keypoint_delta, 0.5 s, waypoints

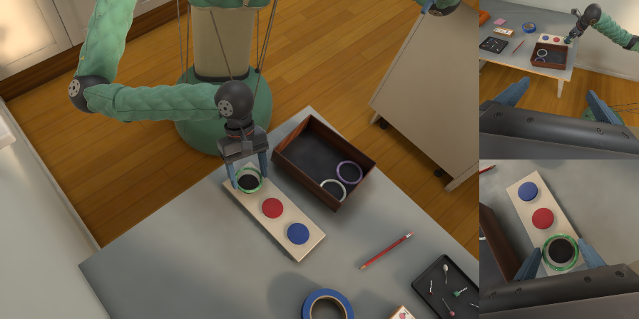R 75 846 414, 22 84 -49, -91 0 -42, 71. L 424 584 772, -45 66 -60, -71 13 69, 110. Camera 894, 5 88 48, 100 -6 0

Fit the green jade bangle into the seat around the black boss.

R501518500491499495508499503 L501500500499500500499500500
